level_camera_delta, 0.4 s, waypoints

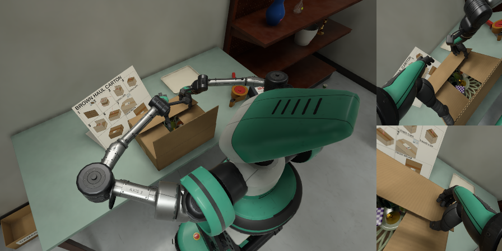R -13 929 852, -7 99 -14, -57 7 82, 52, tips 14 5 124, 21 76 126, 4 68 122, -12 75 121, -28 78 109. L -94 791 660, 8 99 7, 21 5 -98, 96, tips 15 36 106, 21 -130 107, 4 -130 109, -12 -131 105, -30 -124 85. Base. Camera 1104, 0 80 60, 100 -1 0

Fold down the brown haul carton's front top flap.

R490517515492500495484t502513500i500500500m499509503r500501500l500500500 L517506483499454493500t500500500i500500500m500500500l500499499 B500500500
